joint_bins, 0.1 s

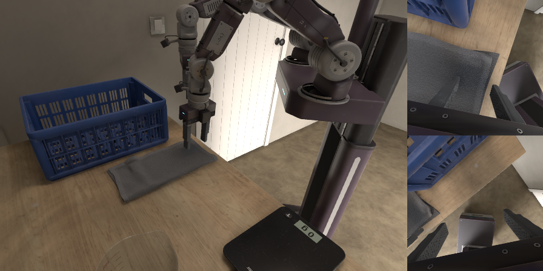R joints -28 56 53 0 70 9, 511 51 1031, 1 1 -100, 32 -95 0, 110. L joints 11 45 108 10 25 -62, 442 243 923, 6 -6 -100, -67 -75 0, 62. Torso joints 747. Camera 316 932 1378, 12 -84 -52, -99 -16 2

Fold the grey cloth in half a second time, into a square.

128 127 129 128 128 128 254 128 128 128 128 128 128 143 128
